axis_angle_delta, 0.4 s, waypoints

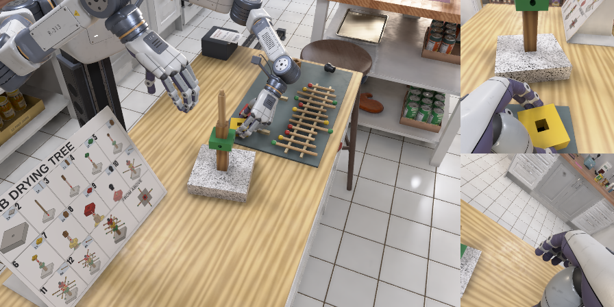R 680 -207 381, -1 0 -100, 95 32 -1, 80, tips 15 -1 124, 21 95 125, 4 94 125, -12 95 122, -28 94 107. L 584 122 36, -49 -38 -79, -62 79 0, 55, tips 15 -10 125, 23 -80 125, 7 -81 125, -10 -40 64, -21 -39 58. Base. Camera 1229 -622 882, -48 52 -70, 73 68 1

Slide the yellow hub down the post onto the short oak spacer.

right position: 0.0 0.0 0.0; gripper: 8.1; thumb: 0.1 0.0 -0.1; index: 0.0 0.0 0.0; ring: 0.0 -0.1 0.0; little: 0.0 0.1 0.0
left position: 0.0 -0.1 4.8; rotation: 0.01 0.00 1.00 5.0; gripper: 4.0; thumb: 0.1 -1.5 -0.2; index: 0.0 0.8 -0.1; middle: 0.0 0.7 -0.2; ring: 0.0 0.0 -0.4; little: 0.1 -0.1 -0.4
base: 0.0 0.0 0.0
